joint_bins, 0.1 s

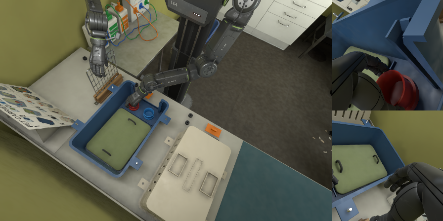R joints 38 59 -53 117 48 -59 27, 485 -204 273, -1 0 -100, 90 44 -1, 52, tips 13 6 104, 18 69 105, 4 72 105, -10 71 102, -23 72 92. L joints 18 1 -51 68 1 -44 24, 457 -73 40, -1 -2 -100, -86 50 0, 56, tips 12 -5 104, 20 -74 106, 5 -75 105, -9 -36 47, -18 -35 43. Torso joints 925. Base. Camera 818 240 903, -44 -13 -89, -50 85 12

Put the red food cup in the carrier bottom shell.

133 135 128 126 157 130 88 98 128 130 128 128 126 128 128 125 128 128 125 128 128 127 128 128 128 128 130 129 127 128 204 128 132 128 128 126 128 128 126 128 128 130 130 128 128 129 128 128 128 128
